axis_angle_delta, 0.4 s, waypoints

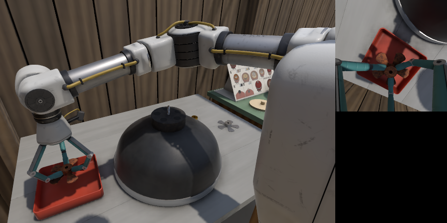R 527 243 43, 0 0 -100, -100 9 0, 26, tips 0 -20 166, 16 10 166, -18 9 166. Base. Camera 36 222 487, 73 -49 -49, -55 -83 1

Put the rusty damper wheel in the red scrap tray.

position: 0.0 0.0 -1.1; rotation: 0.66 -0.75 -0.09 0.2; gripper: 1.1; thumb: 0.0 0.8 -0.4; index: -1.3 -0.7 -0.8; middle: 1.2 -0.7 -0.7
base: 0.0 0.0 0.0
